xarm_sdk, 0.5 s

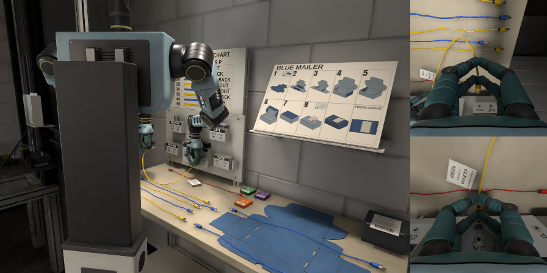R 545 -155 103, 0 1 -100, 56 83 1, 0, tips 19 -6 131, 19 6 131, -19 6 131, -19 -6 131. L 510 99 176, 0 1 -100, 55 83 1, 0, tips 19 5 131, 19 -5 132, -19 -9 130, -19 6 129. Base. Camera -741 -359 520, 97 11 -21, 12 -99 2
right.set_servo_cartesian([545.3, -155.4, 102.5, 179.5, -0.4, 145.8])
right.set_gripper_position(0)
right.move_thumb(18.5, -5.9, 130.9)
right.move_index(18.6, 5.5, 130.9)
right.move_middle(-18.6, 6.0, 130.8)
right.move_ring(-18.6, -6.2, 131.0)
left.set_servo_cartesian([509.6, 99.0, 175.5, 179.6, -0.3, 146.5])
left.set_gripper_position(0)
left.move_thumb(18.5, 4.7, 131.3)
left.move_index(18.6, -5.2, 132.3)
left.move_middle(-18.6, -9.2, 130.1)
left.move_ring(-18.6, 6.1, 128.9)
base.move(0.0, 0.0, 0.0)

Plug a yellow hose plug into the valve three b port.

right.set_servo_cartesian([537.8, -151.4, 103.4, 179.5, -0.2, 145.8])
right.move_thumb(18.5, -1.3, 129.0)
right.move_index(18.6, -1.6, 127.9)
right.move_middle(-18.6, -1.0, 127.8)
right.move_ring(-18.6, 1.9, 128.0)
left.set_servo_cartesian([508.8, 99.5, 175.8, 179.6, -0.2, 146.6])
left.set_gripper_position(1)
left.move_thumb(18.5, -12.4, 122.0)
left.move_index(18.6, 21.2, 115.8)
left.move_middle(-18.6, 10.8, 119.2)
left.move_ring(-18.6, -12.5, 119.0)
